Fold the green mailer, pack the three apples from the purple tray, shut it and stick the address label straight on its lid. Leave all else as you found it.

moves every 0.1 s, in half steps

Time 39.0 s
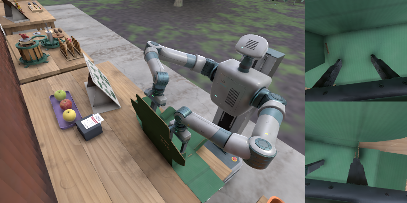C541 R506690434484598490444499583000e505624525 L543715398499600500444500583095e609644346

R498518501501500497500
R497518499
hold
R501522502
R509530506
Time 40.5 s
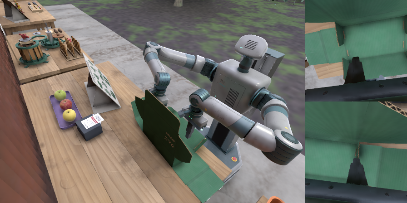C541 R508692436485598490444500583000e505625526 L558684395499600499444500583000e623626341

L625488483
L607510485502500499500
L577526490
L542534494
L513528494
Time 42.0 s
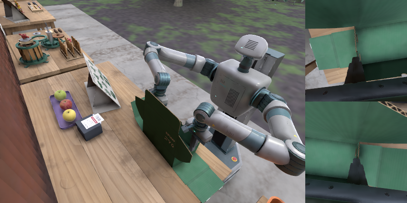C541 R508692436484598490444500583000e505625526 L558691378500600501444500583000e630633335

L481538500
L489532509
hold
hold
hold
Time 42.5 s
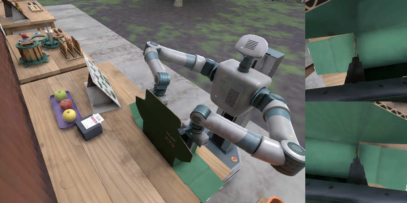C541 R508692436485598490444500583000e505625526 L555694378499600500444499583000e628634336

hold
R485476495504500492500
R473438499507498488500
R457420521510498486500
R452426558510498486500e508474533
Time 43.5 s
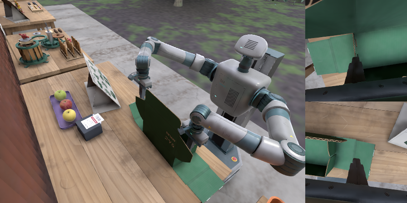C541 R490680463500600497443502582010e506624545 L554694378499600500444499583000e628634336

R436516643486500485514e519548631
R440528630484500487500
R450546609486500490515
R470580567495500496500
R493606522501500502516
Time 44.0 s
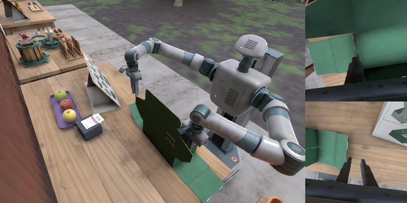C541 R479690486508599488444514581042e510634569 L554694379499600500444499583000e628634336

R521594474487500492500
R543560441466500477514
R553526424445500464500e505548526
R559514416437500458519
R563526406429500453500
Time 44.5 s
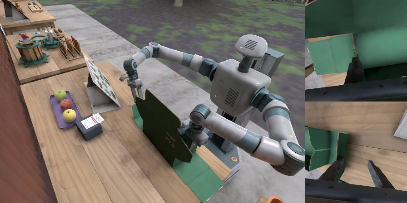C541 R488701474527589462449546573078e510644573 L554694379499600500444499583000e628634336

R567540401428502452500
R560538408444502462500
R551522421466502477500
R542506437
R535498451
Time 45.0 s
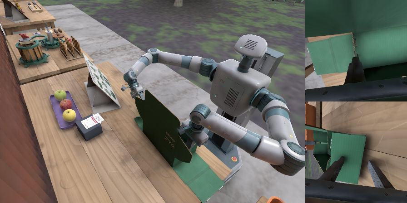C541 R499706458543566438463575554078e510657575 L554693379499600500444499583000e628634336

R524498467
R514496481
R507486488e496490491 Le496510501
R506474491e497480495
R512460485505500504500e493470486
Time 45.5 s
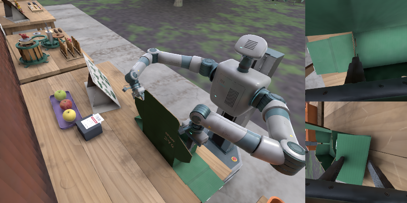C541 R501703454543566438463575554078e509656573 L554693379499600500444499583000e628634336

R518450476510500508496e489466476
R526444464520500513500e483448456
R531446453529500519494e477434432
R538452444535500525500
R539460439539500527496
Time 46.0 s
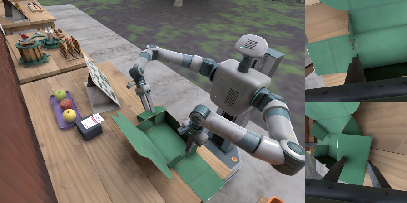C541 R507693446535580450455561566066e506645563 L555694379500600501444499583000e628634336

R543470434540500529500
R544482433541500530497
R533502445533502536500
R519522459519504543496
R500536467503504553500e504458459
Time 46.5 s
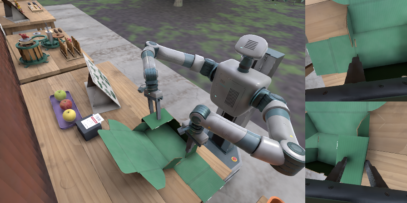C541 R513692436512595470445531577059e504630541 L555694379500600501444499583000e628634336

R485540467492504560500
R473544465484506568500
R462544468479506571490
R456550476479510571500
R450560485486514569478
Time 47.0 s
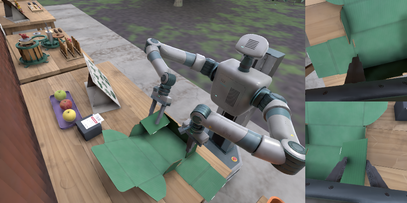C541 R509694430467584456437515576058e505625539 L555693379499600500444499583000e628634336

R447572496495518561500
R447582503503522548462
R496506498505500489500 L493504497502500499500
R497508499511496476500
hold
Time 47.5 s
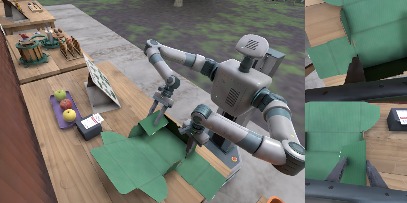C541 R506694428458576451437515576058e504627539 L555693378499600501444498583000e628634336

R501504502509496492509
R504504502
R504506502506500501500
hold
hold
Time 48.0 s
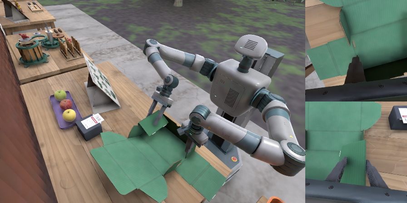C541 R506694428459578452437514576059e505626539 L554694378499600501444499583000e628634336

hold
hold
hold
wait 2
L503456505
L500416512500498500517
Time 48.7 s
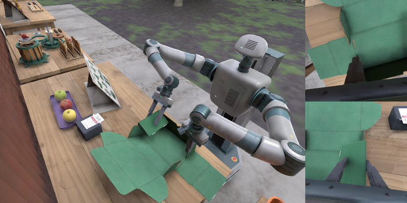C541 R506694428459578452437514576059e505626539 L554691378499600501444499583000e628633336

L477408541500492500500
L453442571499484498540e430454553
L437496589498480497533
L434542589498480497540
L452590565499486498540
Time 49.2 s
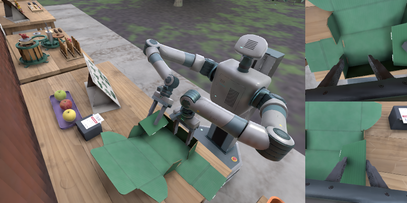C541 R507694428459578452437514576059e505625538 L544685392501600500435501576091e616626345

L470626539500492500517
L489642517
L499636506e491580489
L501596502e496552493
L503550501e499528496
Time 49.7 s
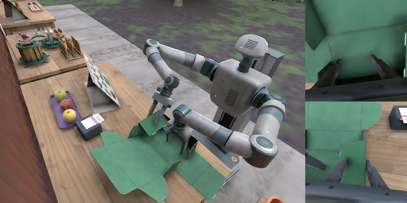C541 R507694428459578452437514576058e505625538 L541711396501600500433501574096e610640346

hold
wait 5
L503498501
hold
hold
R499502503503500501507 L503522501501500502500
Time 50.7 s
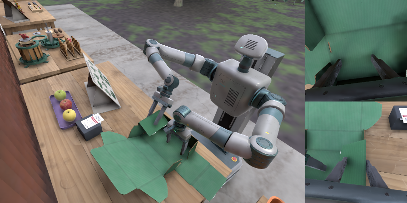C541 R507694428459578452437514576058e505625538 L542712396500600500433501574096e610641346

L502540499
R499498503 L502542499
R503492505
R515466519502500499500
R528440532505500497500
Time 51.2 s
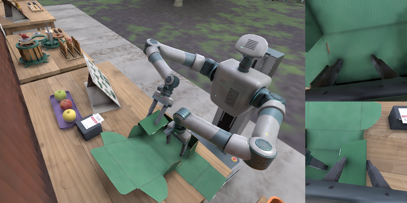C541 R507693429459578453437513576066e505625539 L542715396500600500433500574096e610643345

R528424532514498493500
R520422523523496487500
R506426506534494483500
R497432495538494478497
R488438489538496475500
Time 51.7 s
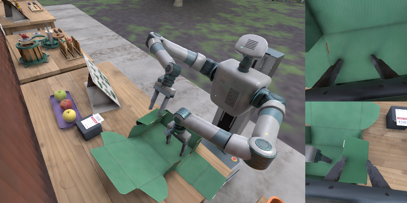C541 R510678433467588466435506576062e509613538 L542715396500600500433500574096e610643345

R481446489537498473500
R469456489535504470500 L500516500
R459466489532508469492e508484418 L501512502500502500500
R448480486530512469500 L506512506500508500500
R439492483526514471479 L510512512500518500500
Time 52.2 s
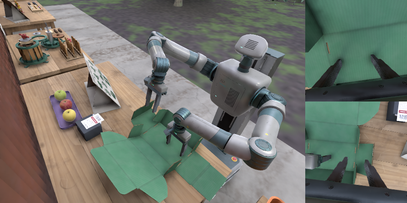C541 R503669431487599490438500578054e511607522 L542715396500600500433500575096e610643345

R428508473518514476500 L515512519500526500500
R418526463512512485467 L519514521500528500500
R406548452504508495500 L514524515
R403560444499504506500 L508534509
R425550456 L505538504
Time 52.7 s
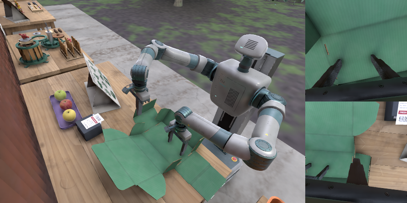C541 R487675423498600499444500583000e511615505 L543715398499600500443500582096e610643345

R456530474
hold
hold
hold
hold
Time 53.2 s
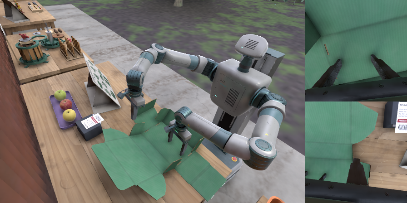C541 R481679419495600498444499583000e511618501 L543715398499600500443500582096e610644345

hold
hold
R498500501
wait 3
R490514481499494498500e505510478
R482530462497486499500e506522458
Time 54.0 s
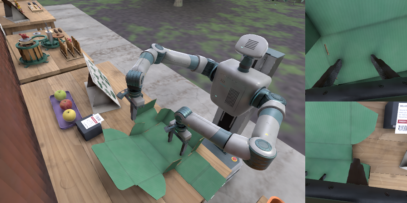C541 R480679418495600498443499582000e511618501 L543715398499600500443500582096e610644345

R478550455497484499500e503534450
R479558461498486501500
R485546477
R494526487
R506516498
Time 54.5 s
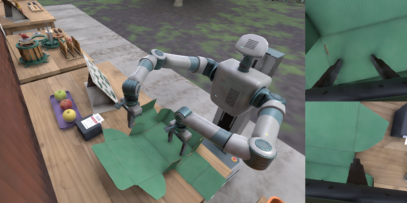C541 R477688412496600496437500577000e511624494 L543715398499600500443500582096e610643345

R516514506
R522514512
R524508515
R529498519498500501500
R537496524498500501500
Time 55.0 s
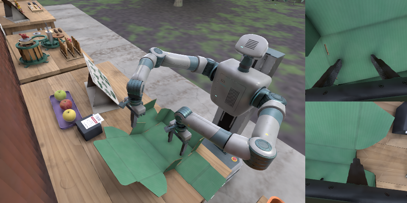C541 R482689415494600495437500578000e510623498 L543715398499600500443500582096e610643345

R547496531497500502500
R557498539496500505500
R563504545494500506500
R567512547494500506500e492484572
R563522545494500506500e494490564
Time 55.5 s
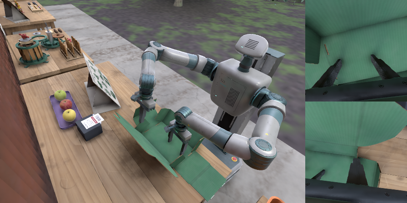C541 R493687423489599491437500578000e508619511 L543715398499600500443500582096e610644345

R557528544496500505500e495494558
R551532541495500503500
R546534537
R531530525
hold
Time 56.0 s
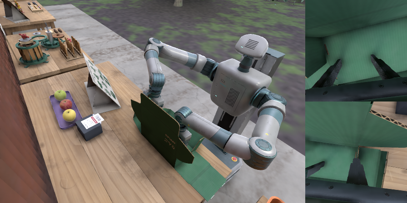C541 R503691430487598489437500578000e507617522 L543715398499600500443500582096e610644345

R505514504
hold
hold
hold
L506496498502494499483
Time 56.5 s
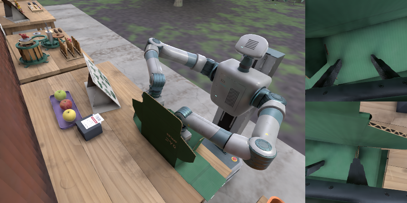C541 R503691431487599489437501578000e507618522 L543715398499600500443500582096e610644345

L508452495502484499460e511468495
L519402492500484500460e522440493
R501508502501500502500 L529356493499490503460e531416492
L544348495499496503462e539414491
L559360488500498500482e549420487
